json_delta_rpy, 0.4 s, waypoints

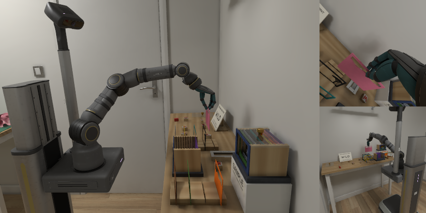R 613 144 1032, 5 -4 -100, 100 1 5, 0, tips 13 32 104, 20 45 105, 6 44 105. Base. Camera 465 -865 1296, -8 97 -24, 100 7 -5

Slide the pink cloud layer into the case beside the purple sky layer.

{"arm": {"position": {"x": -66.5, "y": -117.6, "z": -1.4}, "rotation": {"roll": -0.3, "pitch": 0.6, "yaw": -0.1}, "thumb": {"thumb_x": 0.2, "thumb_y": 1.2, "thumb_z": 0.3}, "index": {"index_x": -0.3, "index_y": -0.7, "index_z": 0.2}, "middle": {"middle_x": -0.1, "middle_y": 0.0, "middle_z": -0.6}}}
